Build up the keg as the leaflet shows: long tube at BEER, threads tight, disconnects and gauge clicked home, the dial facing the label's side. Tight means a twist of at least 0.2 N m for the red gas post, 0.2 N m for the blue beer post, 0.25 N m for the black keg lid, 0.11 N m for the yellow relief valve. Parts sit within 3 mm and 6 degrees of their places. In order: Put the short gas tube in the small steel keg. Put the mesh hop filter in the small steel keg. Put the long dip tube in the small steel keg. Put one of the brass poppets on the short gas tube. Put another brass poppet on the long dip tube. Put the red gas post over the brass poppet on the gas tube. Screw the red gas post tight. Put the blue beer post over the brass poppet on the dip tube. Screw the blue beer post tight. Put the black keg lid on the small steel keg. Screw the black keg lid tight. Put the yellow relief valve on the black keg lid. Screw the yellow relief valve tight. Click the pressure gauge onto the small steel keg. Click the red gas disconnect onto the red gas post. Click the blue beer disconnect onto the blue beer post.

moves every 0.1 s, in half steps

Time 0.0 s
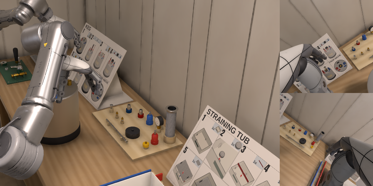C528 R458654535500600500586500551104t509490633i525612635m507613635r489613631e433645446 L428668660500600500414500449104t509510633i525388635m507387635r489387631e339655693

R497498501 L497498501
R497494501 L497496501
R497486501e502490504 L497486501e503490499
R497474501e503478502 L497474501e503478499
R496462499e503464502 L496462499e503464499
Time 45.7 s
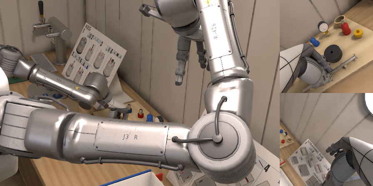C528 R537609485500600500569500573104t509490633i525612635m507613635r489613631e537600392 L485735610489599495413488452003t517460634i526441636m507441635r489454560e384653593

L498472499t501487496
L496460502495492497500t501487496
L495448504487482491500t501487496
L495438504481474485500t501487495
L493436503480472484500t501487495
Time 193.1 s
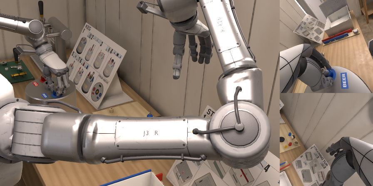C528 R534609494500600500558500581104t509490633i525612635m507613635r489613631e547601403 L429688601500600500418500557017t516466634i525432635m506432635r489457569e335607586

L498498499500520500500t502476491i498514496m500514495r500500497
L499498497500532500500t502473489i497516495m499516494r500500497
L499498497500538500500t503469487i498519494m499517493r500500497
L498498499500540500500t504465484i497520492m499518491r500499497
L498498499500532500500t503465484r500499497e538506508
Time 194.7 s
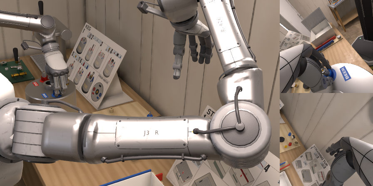C528 R535609494500600500558500581104t509490633i525612635m507613635r489613631e547601403 L429688602500600499443501582018t516467633i525431635m505434635r489454560e343610588

L497498498502464501500i499499500m500499500
L497498498500458500500t500500499i500499500
L497498498498462499500t500502500i500497500m500498500
L497498498499476497500t499505500i500495500m500495500r500501503
L498498499501490498500i500496500m501493500r500501506
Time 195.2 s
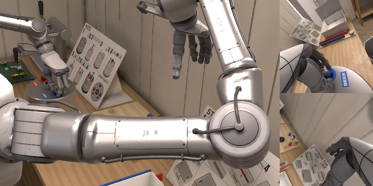C528 R534609494500600500558500581104t509490633i525612635m507613635r489613631e547601403 L429688601500600499422500563024t515469633i525428636m505431635r489454560e336608586

Li500499500m502495500r500501507
Lt500501501m502499500r500501506
Lt500500501i501501500r500501505
Lr500501504
hold
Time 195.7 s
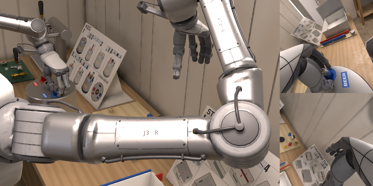C528 R534609494500600500558500581104t509490633i525612635m507613635r489613631e547601403 L429688601500600500421500561031t515473634i525426636m507426635r489456569e336608586

L498500499
hold
hold
hold
Lt501496500i500504500m500503500
Lt501492500i500508500m500507500
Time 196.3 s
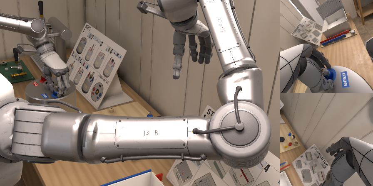C528 R534609494500600500558500581104t509490633i525612635m507613635r489613631e547601403 L429688601500600500421500561029t515472634i526427636m507427635r489456571e336608586

Lt502490500i500506500m500510500
Lt501495500i500506500m500505500
Lt501493498i499505499m500503499
L498498499500502500500t502478492i498512496m499509495r500500498
L498498499500504500500t504465485i497517493m499515492r500500497
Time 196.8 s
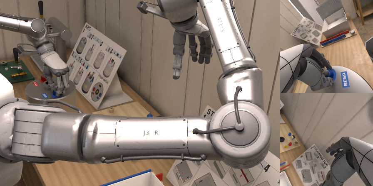C528 R534609494500600500558500581104t509490633i525612635m507613635r489613631e547601403 L429688601500600500421500562019t516467635i526433636m507432636r489456571e336608586

L498498499500508500500t504465484i497518492m499515492r500500497
L499498497500516500500t504464483i496519492m499516492r500500497
L499496497500526500500t504464483i496520492r500500497
L499496497500530500500t504464483r500500497e535508509
L499496497500528500500t504464483r500499497
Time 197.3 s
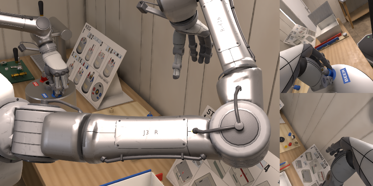C528 R534609494500600500558500581104t509490633i525612635m507613635r489613631e547601403 L429688602500600499435501576015t516465634i527433635m505434634r489456565e340610587

L499496497502524501500t504465483r500499497
L499496497502520501500t504465484r500499497
L498496496500514500500t503466484i495521492r500499497
L498496496500508500500t503466484
Lt503466484r500499498
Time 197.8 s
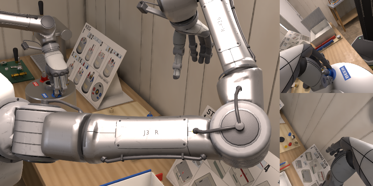C528 R534609494500600500558500581104t509490633i525612635m507613635r489613631e547601403 L429688602500600500444500583015t516465634i526432636m505434634r489454561e344611588

Lt503466484m501514493r500499499
L498496496500502500500t503467485
Lt503467485
Lt502474490i497516494m500511495
Lt500491497i499505498m500504498
Lt500500499i500499500m499500500
Lt500501500
Li500499500m500499500
Li500499500
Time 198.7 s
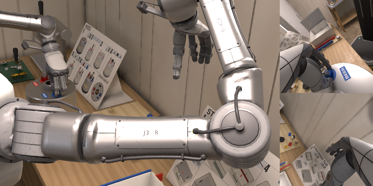C528 R534609494500600500558500581104t509490633i525612635m507613635r489613631e547601403 L429688601500600500445500584021t516468634i526430636m505432635r489454560e344611588

Lt500501500i500497500m500497500
Lt499505500i500495500m501494500r500501503
Lt499506500i500497500m501493500r500501506
Lt499504500m501496500r500501506
Lt500501500m501500500r500501506
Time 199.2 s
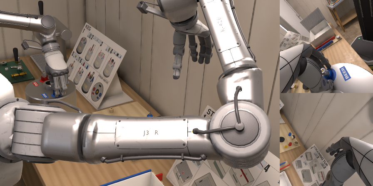C528 R534609494500600500558500581104t509490633i525612635m507613635r489613631e547601403 L429688602500600500445500584031t515473634i526426636m506425635r489455565e344611588

Lr500501505
Lt500499500r500502504
hold
hold
L498498499500452500500r500500501
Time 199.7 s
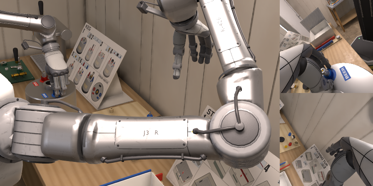C528 R534609494500600500558500581104t509490633i525612635m507613635r489613631e547601403 L429688602500600500443500582030t515472634i526426636m507426635r489457571e344611588

L498498499500412500500e436466484
L495496497501430498500
L496496495501470498500
hold
hold
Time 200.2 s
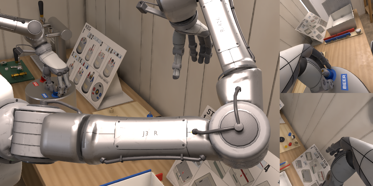C528 R534609494500600500558500581104t509490633i525612635m507613635r489613631e547601403 L429688601499600500415499552030t515472634i526426636m507427635r489457571e335606585

hold
hold
Lt500497500i500505499m500503500
L497498498t501494500i500508499m500506500
Lt501491500i500511500m500509500
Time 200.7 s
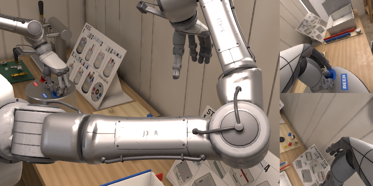C528 R534609494500600500558500581104t509490633i525612635m507613635r489613631e547601403 L429688601500600500415500552022t515469634i526432635m507430635r489457571e334606585

Lt501491500i500504500
L498498499500502500500t500495498i499502499m500502499
Lt502480493i498508496m499507496r500500497
L498500499500504500500t504467485i497516493m499514492
L498498499500508500500t503469487i497516494m499514493r500500497
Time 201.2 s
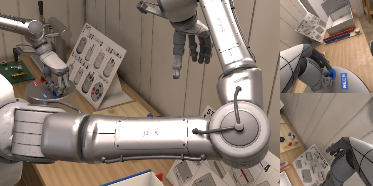C528 R534609494500600500558500581104t509490633i525612635m507613635r489613631e547601403 L429688601499600500416500554017t516466634i526433635m506433634r489457569e335606585

L498498499501516498500t503469487i497517494m499515494r500500497
L498498499501524498500t503468486m500516493r500500497
L498498499500530500500t504465484i497520493m500517493r500500497
L501498498499532502500t504465484m500517492r500499497
L499498497500530500500t504465484r500499497
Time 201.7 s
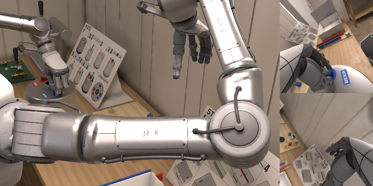C528 R534609494500600500558500581104t509490633i525612635m507613635r489613631e547601403 L429688602500600500430500572016t516466634i526433635m506434635r489456564e339609587

L499498497500530500500t504464484r500499497
L499498497500526500500t503465484i496521492m500516492r500499497
L498498496501520503500t503465484
L498498496502514501500t503465484r500499498
L497498498500508500500t503465484r500498499
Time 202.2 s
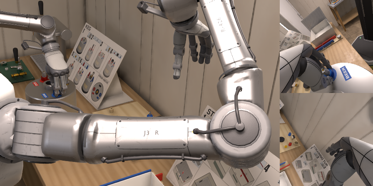C528 R535609494500600500558500581104t509490633i525612635m507613635r489613631e547601403 L429688602500600500444500583015t516465634i527432636m505435634r489454560e343611588

L495498497500504500500t503465484m500514493
Lt503465484
Lt503465484i496522491
Lt503465484m501514493
L497498498500500500500t503465484
Lt503465484
L497498498t502465484
Lt502465484
Lt502470488i495518493m500512494
Lt500487496i498508498m500505498
Lt500501500i501500500m500499500
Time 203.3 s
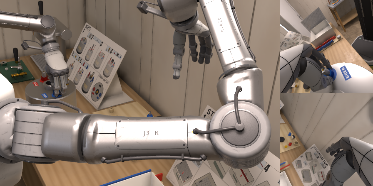C528 R534609494500600500558500581104t509490633i525612635m507613635r489613631e547601403 L429688602501600500445501583016t516466634i527432636m505435635r489453560e344612588

Li501500500
Li500499500m500499500
Lt500500499m500499500
Lt500502500i500498500m500498500
Lt499506500i500495499m501494500r500501502
Li499495499m501493500r500503506
